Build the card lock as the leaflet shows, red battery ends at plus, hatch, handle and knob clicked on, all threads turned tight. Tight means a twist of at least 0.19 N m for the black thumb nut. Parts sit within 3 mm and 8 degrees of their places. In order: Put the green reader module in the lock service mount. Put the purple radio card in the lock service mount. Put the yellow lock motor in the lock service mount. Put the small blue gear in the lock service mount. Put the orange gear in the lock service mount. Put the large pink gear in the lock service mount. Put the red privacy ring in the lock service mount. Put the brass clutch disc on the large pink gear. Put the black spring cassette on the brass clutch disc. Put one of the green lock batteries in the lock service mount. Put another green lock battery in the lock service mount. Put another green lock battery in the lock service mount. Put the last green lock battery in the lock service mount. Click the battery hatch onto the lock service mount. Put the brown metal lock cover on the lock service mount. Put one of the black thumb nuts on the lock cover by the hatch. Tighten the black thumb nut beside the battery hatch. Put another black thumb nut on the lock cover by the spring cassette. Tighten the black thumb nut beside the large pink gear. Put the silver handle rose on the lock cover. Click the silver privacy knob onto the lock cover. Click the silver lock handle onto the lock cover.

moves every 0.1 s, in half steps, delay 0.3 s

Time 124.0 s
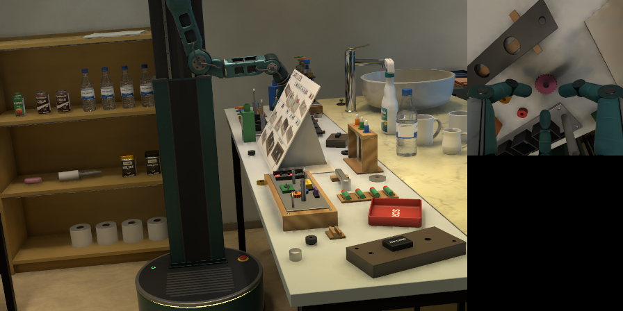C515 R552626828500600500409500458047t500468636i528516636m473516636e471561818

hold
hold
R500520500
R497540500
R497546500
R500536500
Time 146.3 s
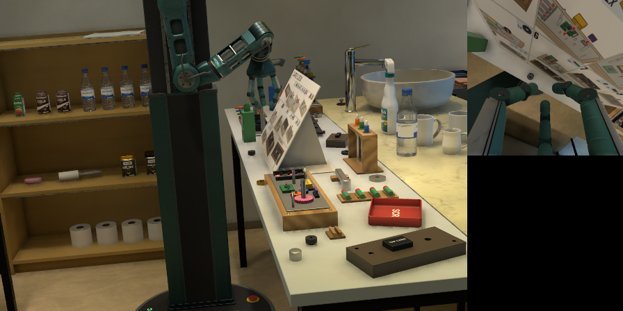C515 R525592755505600503511503401029t500477652i520511652m480511652e464563731

B431500501
B433500501
B436500500
B440500500
B445500500
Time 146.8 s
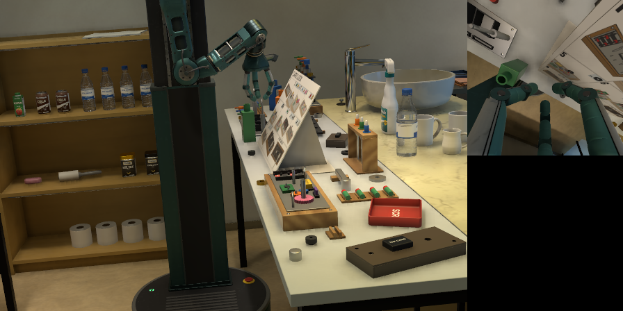C515 R522592793505600503512502401029t500477652i520511652m480511652e462563769

B449500500
B454500500
B459500500
B465500501
B470500501
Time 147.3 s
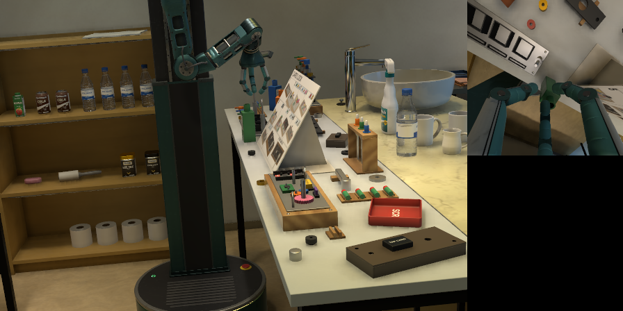C515 R520592824505600503512502401029t500477652i520511652m480511652e460563799

B476500500
B482500500
B488500500
hold
hold
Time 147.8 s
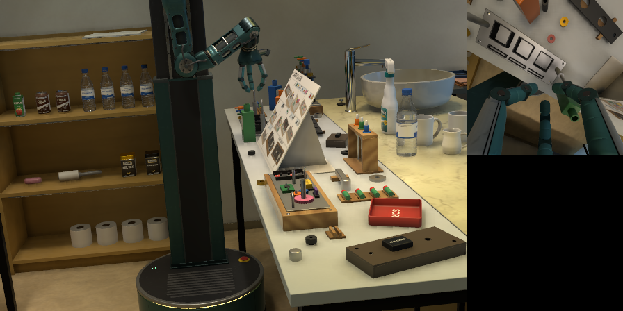C515 R519592841505600503512502401029t500477652i520511652m480511652e458563816

hold
hold
hold
hold
R507518502496496505500
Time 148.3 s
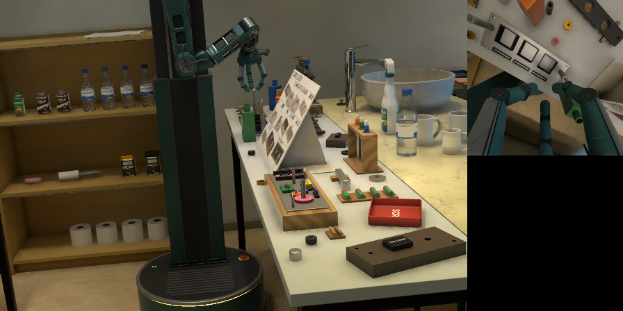C515 R519592844505600503512503401029t500477652i520511652m480511652e458563819

R520540503493490508500
R543558510495490506500
R561566521498494504500
R573570527500498503500
R577570529
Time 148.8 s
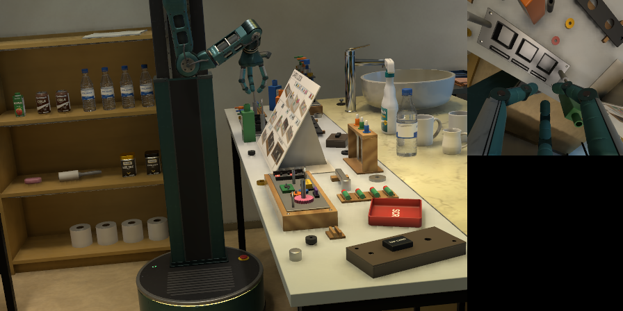C515 R520596844502600501515501401029t500477652i520511652m480511652e461563820

R575566528
R564560524
R542552516
R522542509
R508528504
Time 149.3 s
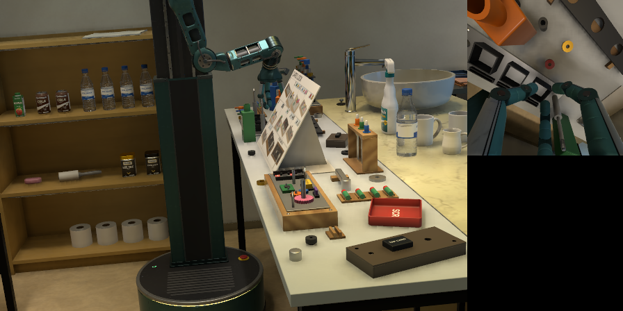C515 R538613850499600500518500402029t500477652i520511652m480511652e476560822

R501516502
R500508500
hold
R500500500
hold
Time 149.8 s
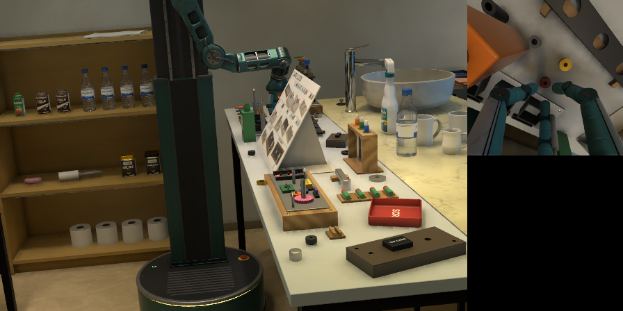C515 R544623852500600500517500402029t500477652i520511652m480511652e483558824

hold
R497520500
R496542498
R499548498
R502538499
R500528500
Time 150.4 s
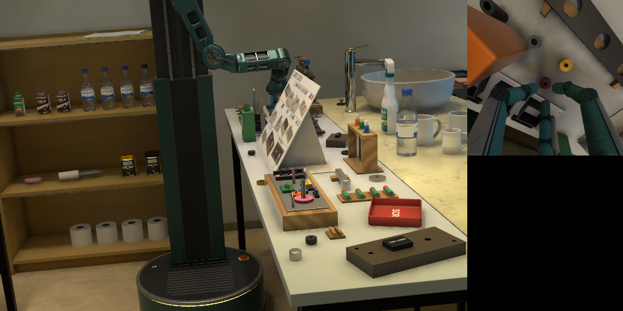C515 R544624852500600500518500402029t500477652i520511652m480511652e482558824

R500518500
R500508500
hold
hold
Rt500502500i498499500m502499500
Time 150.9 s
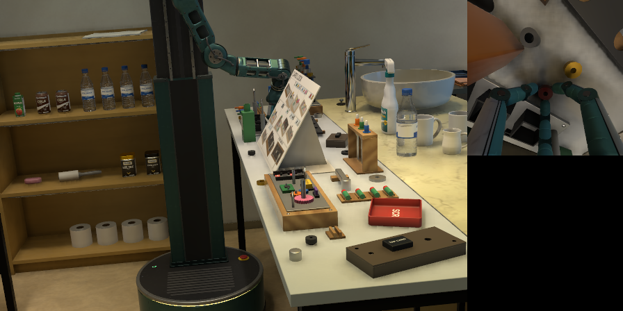C515 R544634852500600500517500402029t500477652i520511652m480511652e484557824

Rt500504500i496498500m504498500
Rt500504500
Rt500504500i496498500m504498500
Rt500501500i499500500m501500500
Rt500503499i495497498m505497498
Rt500506497i491495495m509495495
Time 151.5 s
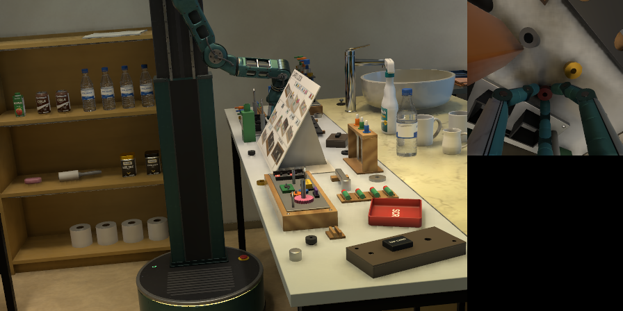C515 R544634852500600500517500402023t500480652i517510652m483510652e484557824

Rt500508496i489494494m511494494
hold
hold
R500476500
R500446500
R500416500
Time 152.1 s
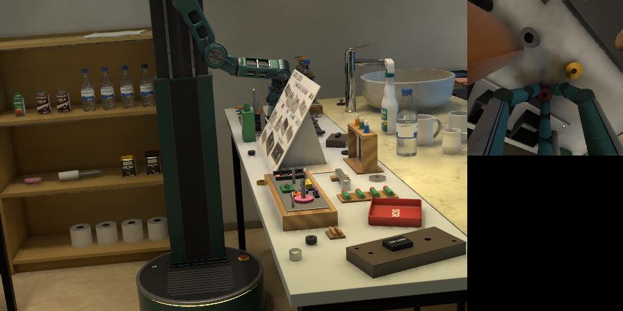C515 R544634852500600500517500402019t500482652i516509652m484509652e484557824

R500398500
R499386498498502501500
R497386492498506501500
R489404466498524501500
R480430437500544500500
